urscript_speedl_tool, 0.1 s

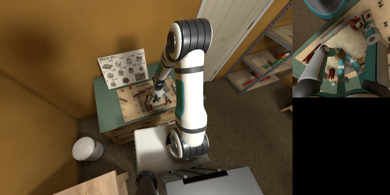R 88 810 473, 2 100 -1, -32 1 95, 15, tips 0 -17 146, 89 -29 145, 9 12 146, -9 12 146, -89 -29 145. Base. Camera 920, 0 86 51, 100 0 0

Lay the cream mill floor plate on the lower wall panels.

speedl(in_tool([0.001, 0.002, 0.025, 0.00, 0.00, 0.00]), a=5)
rq_move(255)
set_thumb([0.000, 0.000, 0.000])
set_index([0.000, 0.000, 0.000])
set_middle([0.000, 0.000, 0.000])
set_ring([0.000, 0.000, 0.000])
set_little([0.000, 0.000, 0.000])
set_base([0.000, 0.000, 0.00])
